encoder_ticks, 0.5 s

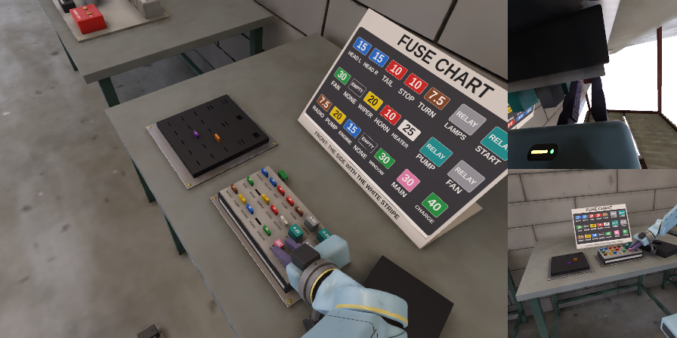R joints -21 12 -12 121 53 77 -148, 438 237 58, 0 86 -50, -100 1 1, 17. Torso joints 313. Base. Camera 253 67 585, 37 51 -78, 82 -57 2
1811,2185,1913,3427,2649,2922,366,17,313,0,0,2048

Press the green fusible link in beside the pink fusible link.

1792,2156,1914,3366,2585,2916,487,17,313,0,0,2048
